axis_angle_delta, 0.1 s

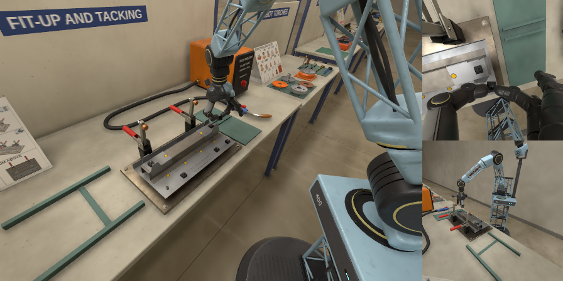R 480 -465 950, -9 -8 -99, -79 -61 12, 11, tips 0 -20 159, 30 95 176, 0 14 161, -30 98 175. Base. Camera 472 284 1433, 4 -77 -64, -99 -10 5

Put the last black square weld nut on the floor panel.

position: 1.1 6.0 0.5; rotation: 0.06 0.19 0.98 2.6; gripper: 0.0; thumb: 0.0 0.6 -0.3; index: 0.0 0.0 0.0; middle: 0.0 -0.9 -0.4; ring: 0.0 -0.2 0.1
base: 0.0 0.0 0.0
